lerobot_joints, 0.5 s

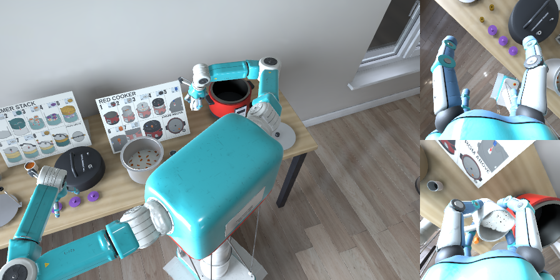R joints 51 70 -50 118 -112 84 -12, 456 -322 259, 29 -3 -96, -35 -93 -8, 46, tips 0 -24 122, 25 0 122, 0 35 123, -40 0 122. L joints 41 88 -35 127 -109 82 22, 424 406 326, 40 13 -91, 82 -49 29, 126, tips 0 73 123, 73 0 123, 0 -73 123, -73 0 123. Torso joints 573. Base. Camera -342 372 1356, 42 -42 -80, -71 -70 -1
{"right_j1.pos": 50.9, "right_j2.pos": 70.0, "right_j3.pos": -49.8, "right_j4.pos": 117.9, "right_j5.pos": -112.3, "right_j6.pos": 84.0, "right_j7.pos": -12.1, "right_grip.pos": 36, "right_thumb_x.pos": 0.0, "right_thumb_y.pos": -24.2, "right_thumb_z.pos": 122.2, "right_index_x.pos": 25.4, "right_index_y.pos": 0.0, "right_index_z.pos": 121.8, "right_middle_x.pos": 0.0, "right_middle_y.pos": 34.8, "right_middle_z.pos": 122.5, "right_ring_x.pos": -39.6, "right_ring_y.pos": 0.0, "right_ring_z.pos": 122.4, "left_j1.pos": 40.8, "left_j2.pos": 88.1, "left_j3.pos": -34.8, "left_j4.pos": 127.0, "left_j5.pos": -108.8, "left_j6.pos": 82.1, "left_j7.pos": 22.5, "left_grip.pos": 100, "left_thumb_x.pos": 0.0, "left_thumb_y.pos": 72.7, "left_thumb_z.pos": 123.1, "left_index_x.pos": 72.8, "left_index_y.pos": 0.0, "left_index_z.pos": 123.1, "left_middle_x.pos": 0.0, "left_middle_y.pos": -72.8, "left_middle_z.pos": 123.1, "left_ring_x.pos": -72.8, "left_ring_y.pos": 0.0, "left_ring_z.pos": 123.1, "t1.pos": 573.2, "forward.pos": 0.0, "left.pos": 0.0, "turn_left.pos": 0.0}

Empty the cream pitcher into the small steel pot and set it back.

{"right_j1.pos": 40.8, "right_j2.pos": 88.1, "right_j3.pos": -44.6, "right_j4.pos": 109.7, "right_j5.pos": -103.2, "right_j6.pos": 69.9, "right_j7.pos": -36.4, "right_grip.pos": 25, "right_thumb_x.pos": 0.0, "right_thumb_y.pos": 0.3, "right_thumb_z.pos": 108.5, "right_index_x.pos": -7.1, "right_index_y.pos": 0.0, "right_index_z.pos": 103.0, "right_middle_x.pos": 0.0, "right_middle_y.pos": -3.4, "right_middle_z.pos": 104.4, "right_ring_x.pos": -2.4, "right_ring_y.pos": 0.0, "right_ring_z.pos": 107.2, "left_j1.pos": 40.8, "left_j2.pos": 88.1, "left_j3.pos": -34.8, "left_j4.pos": 127.0, "left_j5.pos": -108.8, "left_j6.pos": 82.1, "left_j7.pos": 22.5, "left_grip.pos": 100, "left_thumb_x.pos": 0.0, "left_thumb_y.pos": 72.7, "left_thumb_z.pos": 123.1, "left_index_x.pos": 72.8, "left_index_y.pos": 0.0, "left_index_z.pos": 123.1, "left_middle_x.pos": 0.0, "left_middle_y.pos": -72.8, "left_middle_z.pos": 123.1, "left_ring_x.pos": -72.8, "left_ring_y.pos": 0.0, "left_ring_z.pos": 123.1, "t1.pos": 573.2, "forward.pos": 0.0, "left.pos": 0.0, "turn_left.pos": 0.0}
